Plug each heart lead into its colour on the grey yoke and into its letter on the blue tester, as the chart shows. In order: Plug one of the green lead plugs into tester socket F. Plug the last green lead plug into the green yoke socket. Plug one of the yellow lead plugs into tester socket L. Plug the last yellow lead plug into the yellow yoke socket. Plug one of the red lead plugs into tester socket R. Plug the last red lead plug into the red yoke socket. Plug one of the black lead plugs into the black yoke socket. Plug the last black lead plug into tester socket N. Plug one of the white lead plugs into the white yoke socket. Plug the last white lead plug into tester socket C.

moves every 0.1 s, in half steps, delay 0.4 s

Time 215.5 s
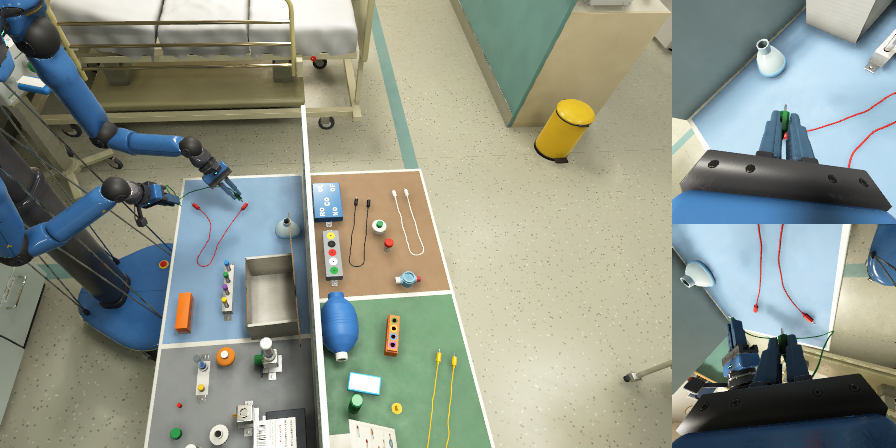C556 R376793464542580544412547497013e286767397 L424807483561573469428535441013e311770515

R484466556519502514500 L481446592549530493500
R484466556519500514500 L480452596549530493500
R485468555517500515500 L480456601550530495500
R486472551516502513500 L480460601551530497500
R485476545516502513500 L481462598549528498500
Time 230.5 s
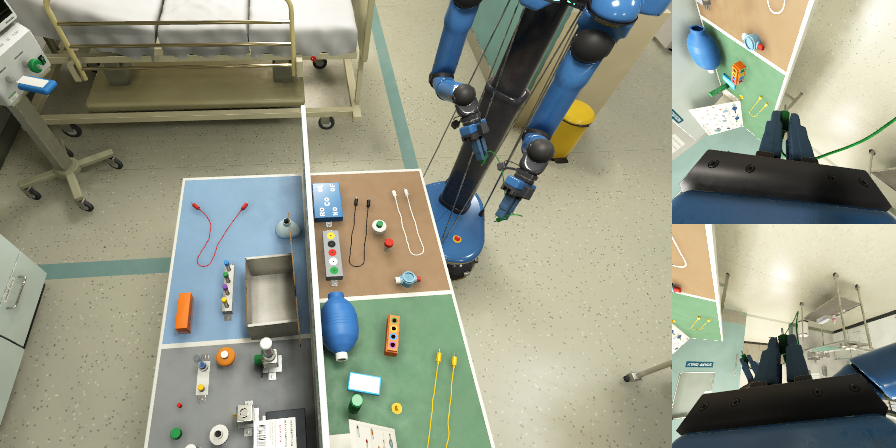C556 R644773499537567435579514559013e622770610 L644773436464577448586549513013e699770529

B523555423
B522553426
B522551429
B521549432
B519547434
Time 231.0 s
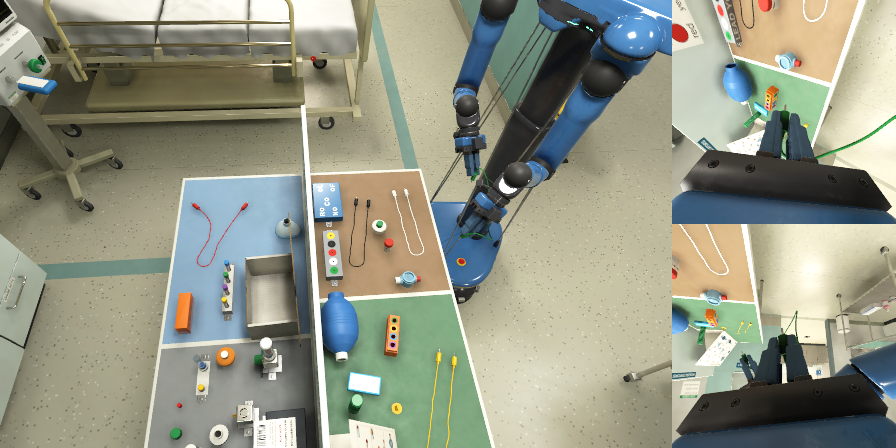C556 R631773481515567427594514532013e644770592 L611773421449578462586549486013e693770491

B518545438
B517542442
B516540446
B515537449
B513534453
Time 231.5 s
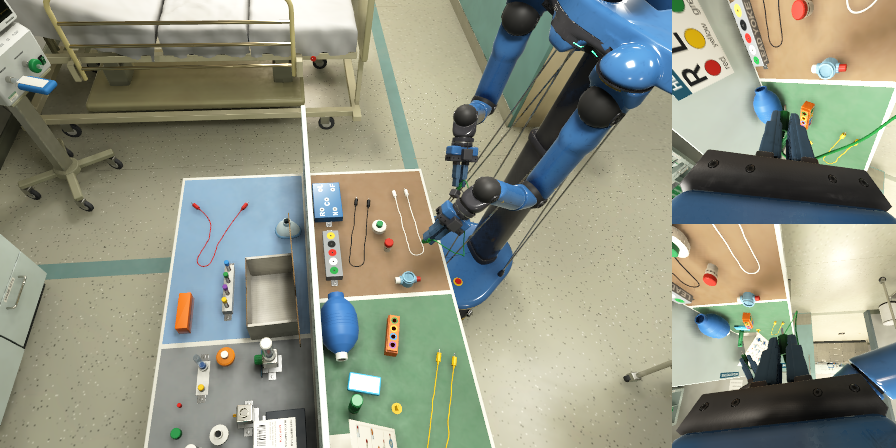C556 R616774468495567426599514506013e659770572 L581773416441578477579549464013e678770462

B512530458
B510527463
B509524468
B507520472
B506517477
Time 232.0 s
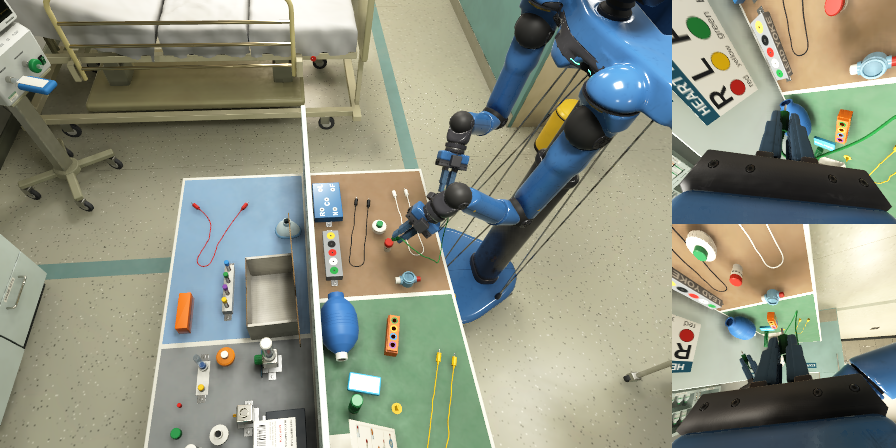C556 R603774462481567428598514486013e666770555 L558773417438578489570549449013e661770442

B505513482
B504509487
B502505492
hold
hold
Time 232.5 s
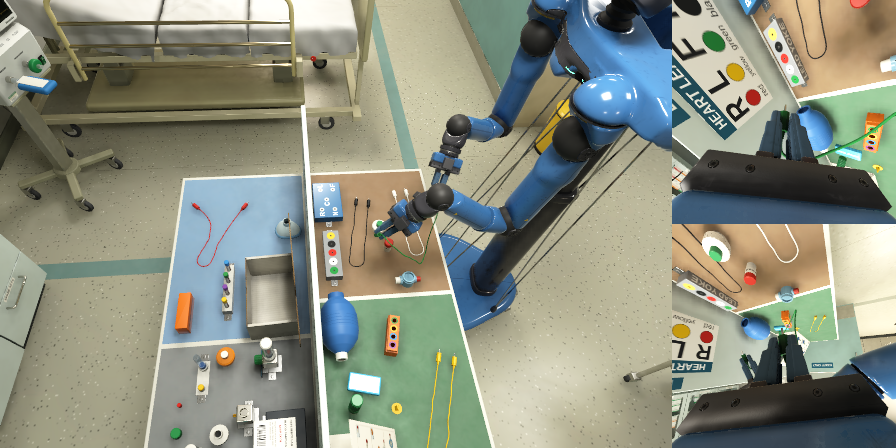C556 R595774460473567431596514475013e668770544 L546773420437578496564549441013e650770433

hold
hold
hold
hold
hold
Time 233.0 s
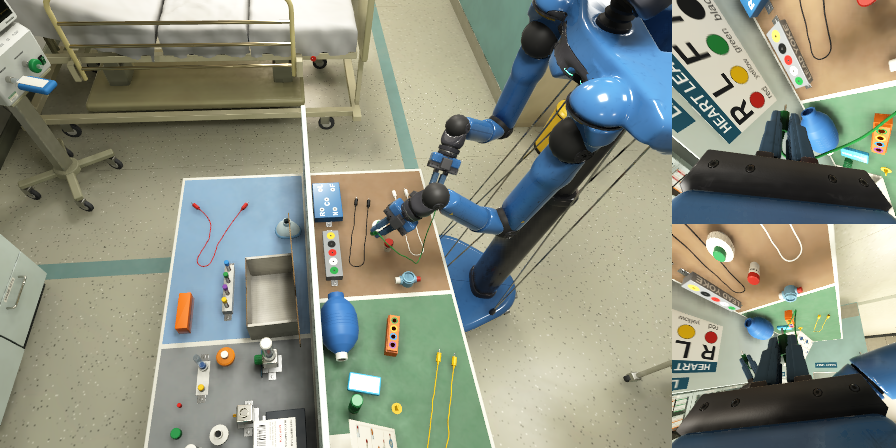C556 R594774460471567432595514473013e668770542 L543773422437578497563549440013e648770431

hold
hold
hold
hold
R478502511502508499500 L488502498496506500500
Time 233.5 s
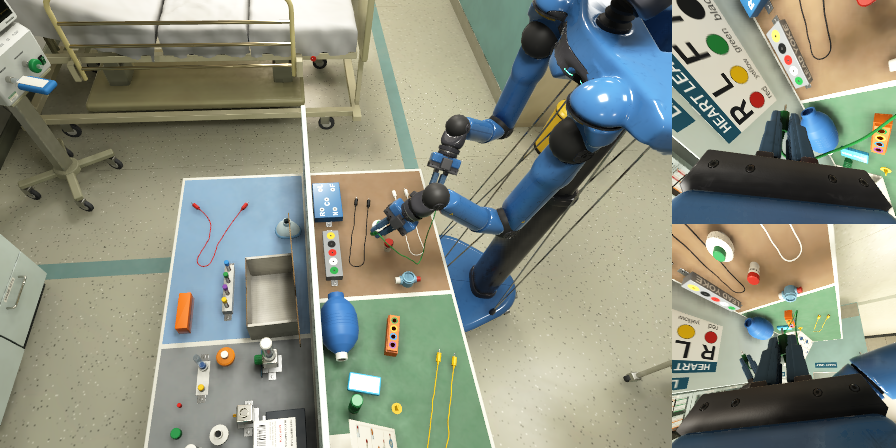C556 R594774460471567432595514473013e669770542 L543773421437578497563549440013e648770431

R456504524503516497500 L476506494489510500500
R433506537502524495500 L468508491486514501500
R417508546502532495500 L462510491484518502500
R409508551503536497500 L454512493479522502500
R408508556505536496500 L450514492477526501500
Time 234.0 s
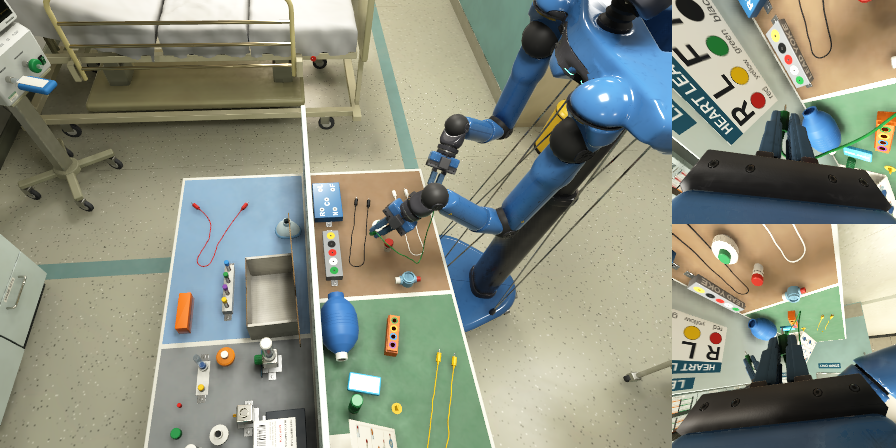C556 R591774462469568433594513470013e668770541 L542773421437577497561548437013e647770431

R406508557502536495500 L448514493475528501500
R404508556500536496500 L447514491475528503500
R404508557501536497500 L447522491475528503500
R404508557501536497500 L449530490475526501500
R406508555499536498500 L463544493478522500500
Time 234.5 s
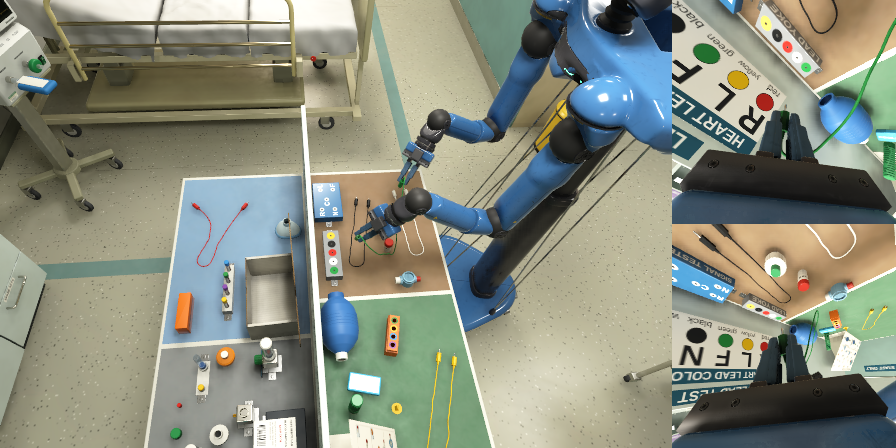C556 R567776475454571447581510443013e660770537 L530777419435576496545534418013e639769430

R406508555498534501500 L480558497484518498500
R408510556498534501500 L491562499487514499500
R408514556497534499500 L497564499488512498500
R415532551497534499500 L502566499491512495500
R425552545497534497500 L504566500491510495500
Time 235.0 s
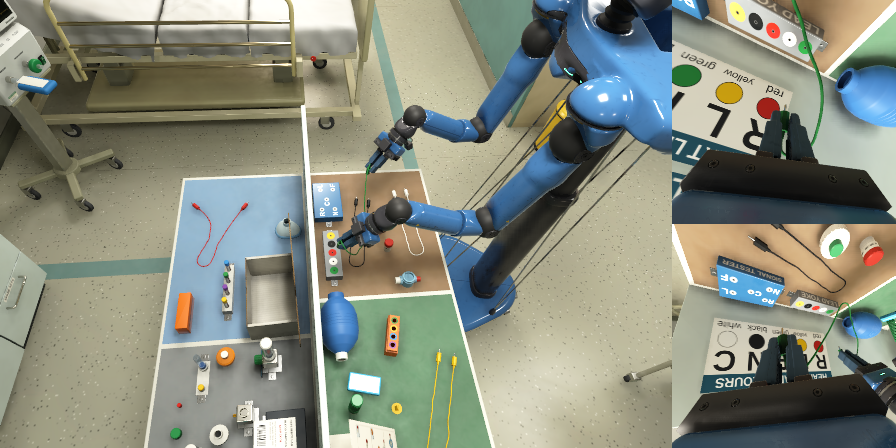C556 R540779491441572464558507419013e646768534 L517787417434575495523514404013e631767429

R447576534496534495500 L506560500492508497500
R471592520495530493500 L507552501495508498500
R492598507495526493500 L503542501497506497500
R504594500495522493500 L500532500497502499500
R506576498498514494500 L496522500
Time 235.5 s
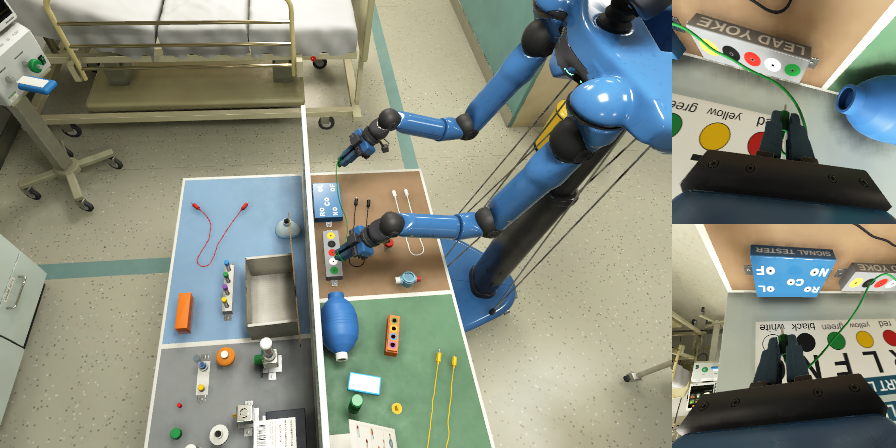C556 R517788505434573483529504404013e633764532 L516805417436576495512504401013e633767430

R501554497499506496500 L496516500
R497534497499502498500 L496510500500502500500
R495520498 L496508500
R496508500 L497504499
L500502500
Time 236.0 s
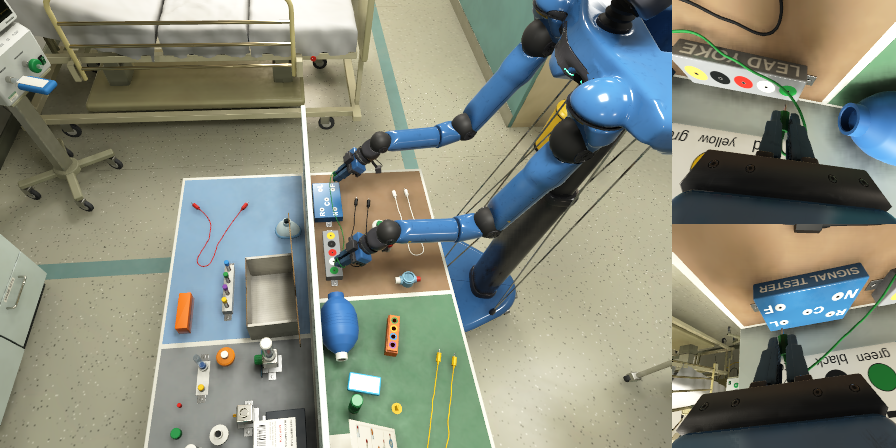C556 R515812507436577493510499400013e630763531 L516815417436577495509501400013e633767430

R500500500
hold
hold
hold
hold
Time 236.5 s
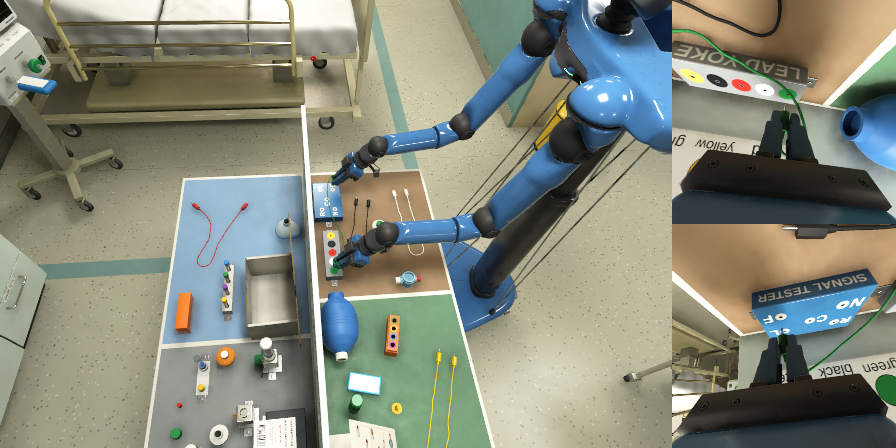C556 R514816507437577493509499400013e628762530 L515817417436577496508501400013e632767429

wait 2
R502512499 L497510499497498499500
R499522498501502502500 L495522498
R499522498 L496522500
R500518500500500500500 L499518498
R500516500 L502516499
R500512500 L502512499
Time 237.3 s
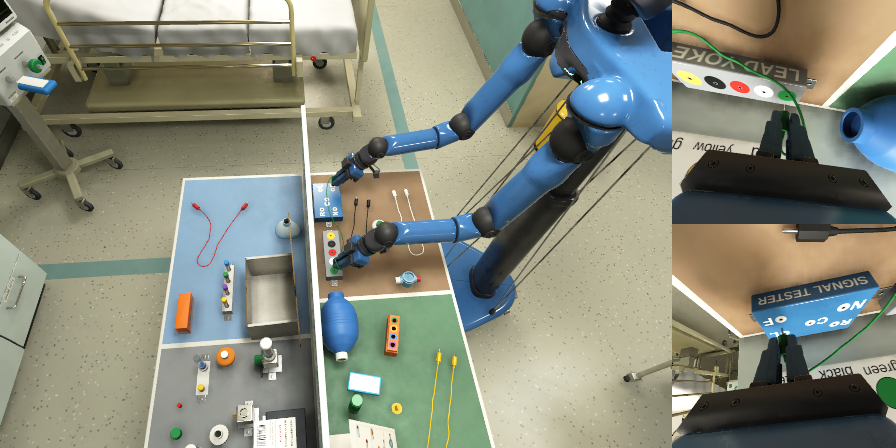C556 R514818507436577493509499400013e628762530 L515818416437577494509500400013e631767429

R502510499 L503514501
hold
hold
hold
R500510500 L502504499
